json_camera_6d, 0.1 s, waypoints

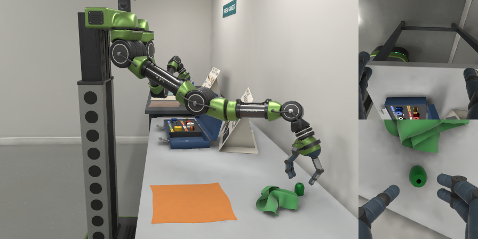R 433 203 1122, -5 96 28, -70 -24 67, 53, tips 0 -35 145, 12 34 147, -12 34 146. L 35 -195 2334, -1 100 4, 100 1 -1, 126, tips 0 75 145, 12 -74 147, -12 -74 147. Base. Camera 1351, 1 -97 -24
{"right": {"position": [0.433, 0.203, 1.122], "rotation": [-0.712, 0.165, -0.682, -0.700, -0.236, 0.674], "gripper": 0.053, "thumb": [0.000, -0.035, 0.145], "index": [0.012, 0.034, 0.147], "middle": [-0.012, 0.034, 0.146]}, "left": {"position": [0.035, -0.195, 2.334], "rotation": [0.007, -0.037, 0.999, 1.000, 0.009, -0.006], "gripper": 0.126, "thumb": [0.000, 0.075, 0.145], "index": [0.012, -0.074, 0.147], "middle": [-0.012, -0.074, 0.147]}, "base": [0.000, 0.000, 0.000]}

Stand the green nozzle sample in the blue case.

{"right": {"position": [0.431, 0.227, 1.129], "rotation": [-0.713, 0.165, -0.682, -0.700, -0.235, 0.674], "gripper": 0.053, "thumb": [0.000, -0.035, 0.145], "index": [0.012, 0.035, 0.147], "middle": [-0.012, 0.034, 0.146]}, "left": {"position": [0.035, -0.195, 2.334], "rotation": [0.011, -0.039, 0.999, 1.000, 0.010, -0.011], "gripper": 0.126, "thumb": [0.000, 0.075, 0.145], "index": [0.012, -0.074, 0.147], "middle": [-0.012, -0.074, 0.147]}, "base": [0.000, 0.000, 0.000]}
